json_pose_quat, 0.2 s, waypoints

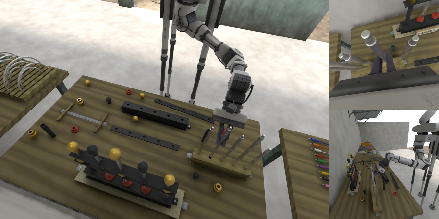R 906 308 1019, 70 0 -72, -1 -100 0, 12. Base. Camera 1247 164 1556, -61 -15 -78, -30 95 5
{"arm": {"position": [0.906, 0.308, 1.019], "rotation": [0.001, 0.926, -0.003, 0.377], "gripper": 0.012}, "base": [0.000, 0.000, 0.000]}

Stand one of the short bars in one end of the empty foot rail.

{"arm": {"position": [0.901, 0.308, 1.023], "rotation": [0.001, 0.926, -0.003, 0.378], "gripper": 0.000}}
